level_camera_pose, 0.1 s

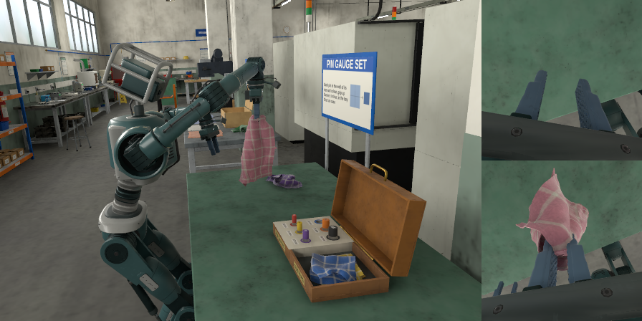R 55 232 1510, 0 100 0, -9 0 -100, 13. L -141 421 1762, 24 97 -9, -38 1 -92, 36. Base. Camera 634, -1 26 97, 100 5 0
R514558628500600500491500400013 L465605691524597491462501408036 B500500500

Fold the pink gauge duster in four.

R514558627500600500491500400006 B499512499
